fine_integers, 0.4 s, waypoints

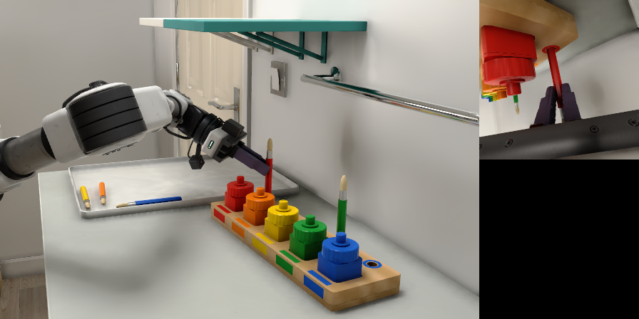R 785 -63 104, 67 -56 -48, 63 77 -2, 12. Base. Camera 355 -1025 402, 35 90 -26, 93 -36 1
78529,-6310,10389,6959,19831,-4348,1174,0,0,0

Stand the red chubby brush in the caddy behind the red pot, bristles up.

78558,-6310,8989,6958,19836,-4361,685,4,4,2
